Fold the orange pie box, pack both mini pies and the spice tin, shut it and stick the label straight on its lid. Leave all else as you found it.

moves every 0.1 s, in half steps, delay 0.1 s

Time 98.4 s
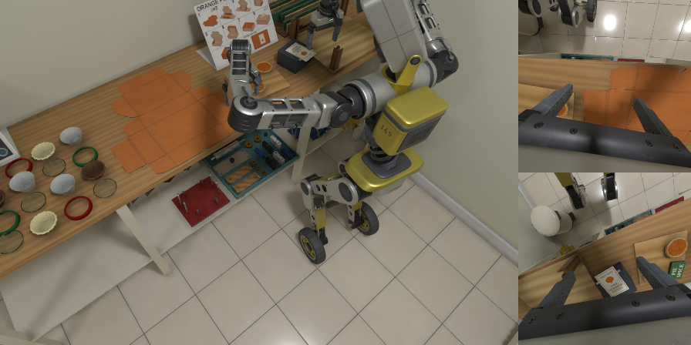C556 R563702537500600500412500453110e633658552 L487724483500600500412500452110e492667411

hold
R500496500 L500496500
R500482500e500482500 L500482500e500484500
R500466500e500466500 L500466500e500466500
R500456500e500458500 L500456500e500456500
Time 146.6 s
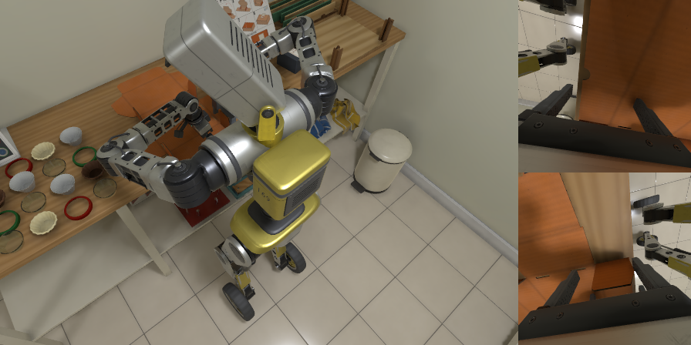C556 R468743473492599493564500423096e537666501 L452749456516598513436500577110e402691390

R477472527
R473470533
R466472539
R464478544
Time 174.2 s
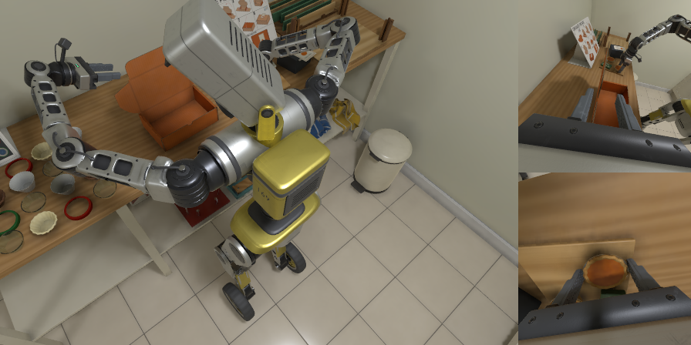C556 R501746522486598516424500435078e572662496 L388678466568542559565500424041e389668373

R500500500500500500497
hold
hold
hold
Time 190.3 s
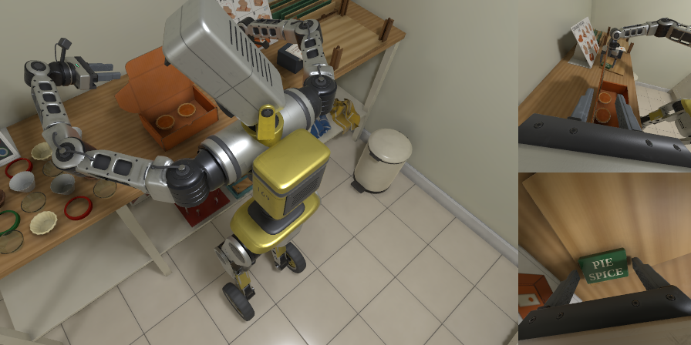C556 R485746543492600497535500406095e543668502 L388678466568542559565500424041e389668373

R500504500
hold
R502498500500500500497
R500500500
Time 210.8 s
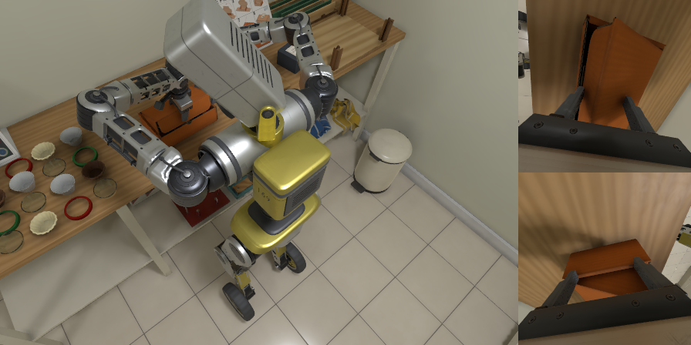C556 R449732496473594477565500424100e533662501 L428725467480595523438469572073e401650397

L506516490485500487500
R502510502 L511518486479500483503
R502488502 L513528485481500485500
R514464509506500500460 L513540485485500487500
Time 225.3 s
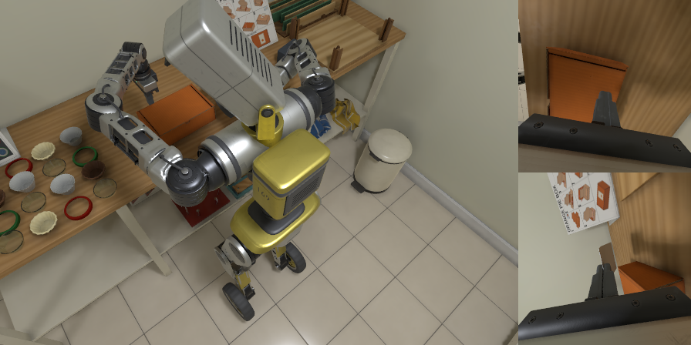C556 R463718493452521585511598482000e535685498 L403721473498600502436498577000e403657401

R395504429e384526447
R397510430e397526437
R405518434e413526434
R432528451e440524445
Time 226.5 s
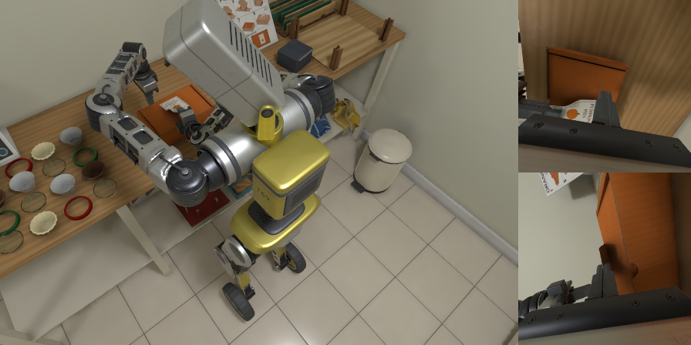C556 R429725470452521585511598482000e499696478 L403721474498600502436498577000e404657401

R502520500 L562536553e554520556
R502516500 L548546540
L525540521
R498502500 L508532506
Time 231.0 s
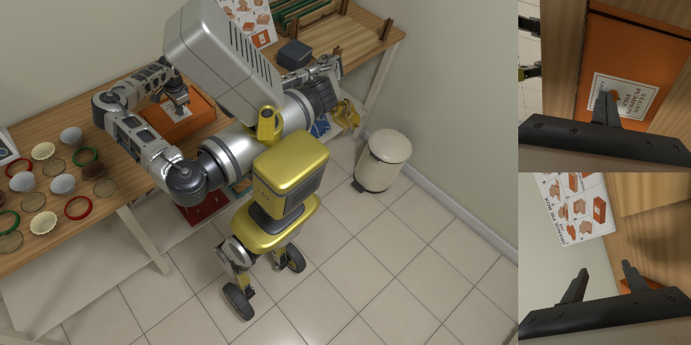C556 R475716505453534581517594470060e565694492 L428730470498600501436498577015e405658403

L444426462496500498500e472458453
L438432455496500498520e472460449
L432444447498500498500
L427458439
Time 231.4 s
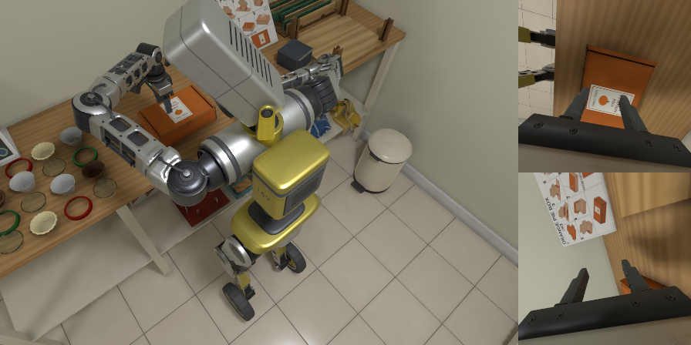C556 R475716505453534581517594471060e565694492 L417714462500600499436500577060e399649393

L421466435
L423470437e475488431
L436474445e483490441
L452482458e490492460
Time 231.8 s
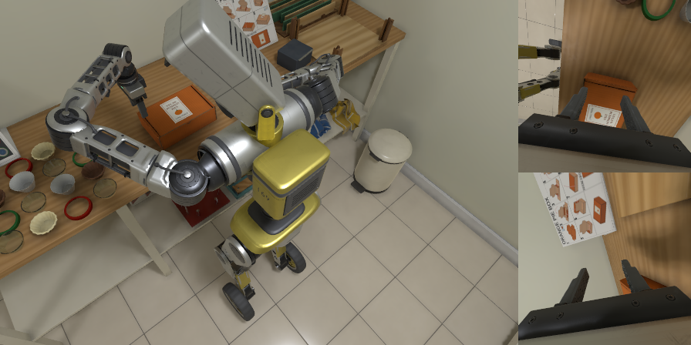C556 R475716504453534581517594471060e565694492 L400706448500600500436501577060e392647377

L473490477e495498478
hold
hold
L500502502
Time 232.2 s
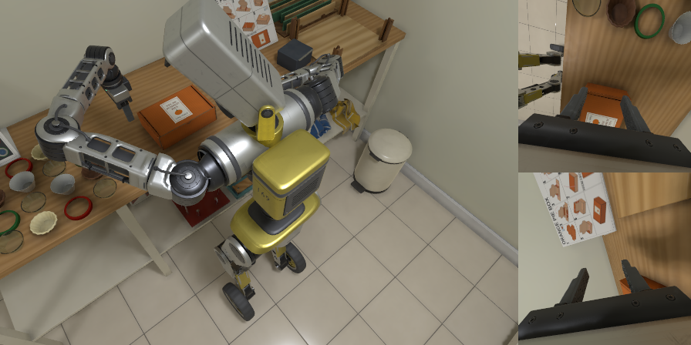C556 R475716504453534581517594471060e565694492 L393703443500600499436501577060e390646371

hold
hold
L500500500
hold
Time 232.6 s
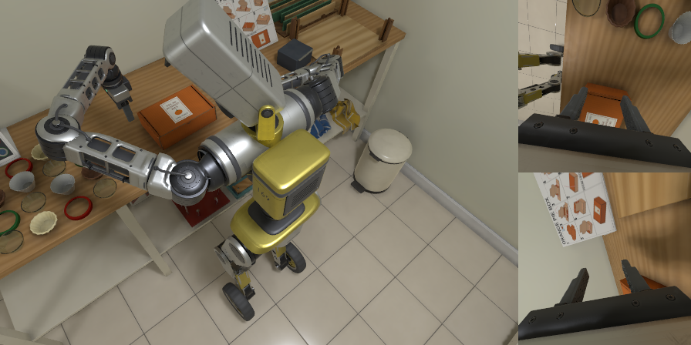C556 R475716504453534581517594471060e565694492 L393703443500600499436501577060e390646371

hold
hold
hold
hold
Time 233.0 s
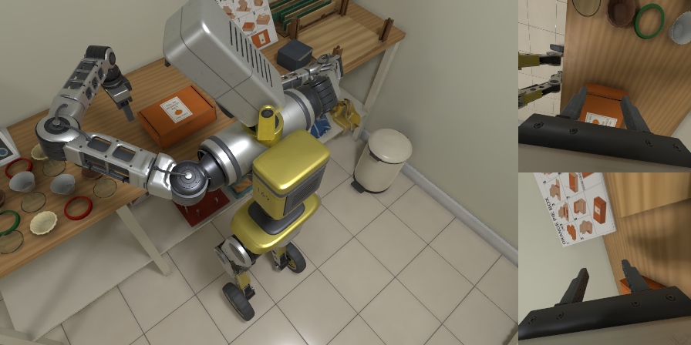C556 R475716504453534581517594471060e565694492 L393703443500600499436501577060e390646371

done
